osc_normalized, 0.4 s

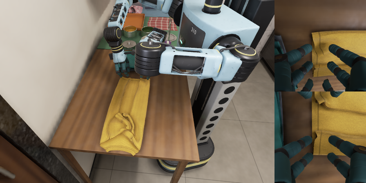R 390 -134 58, -16 18 -97, 32 94 12, 28, tips 18 -22 131, 19 22 131, -19 22 131, -19 -22 131. L 282 -95 58, 28 4 -96, 29 95 12, 28, tips 19 22 131, 19 -22 131, -19 -22 131, -19 21 131. Base. Camera 463 585 658, -13 -68 -72, -98 21 -2

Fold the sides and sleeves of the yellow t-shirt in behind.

[-0.001, -0.011, -0.152, 0.000, 0.000, 0.000, 0.50, 0.000, 0.000, 0.000, 0.000, 0.000, 0.000, 0.000, 0.000, 0.000, 0.000, 0.000, 0.000, 0.004, -0.011, -0.151, 0.000, 0.000, 0.000, 0.50, 0.000, 0.000, 0.000, 0.000, 0.000, 0.000, 0.000, 0.000, 0.000, 0.000, 0.000, 0.000, 0.000, 0.000, 0.000]
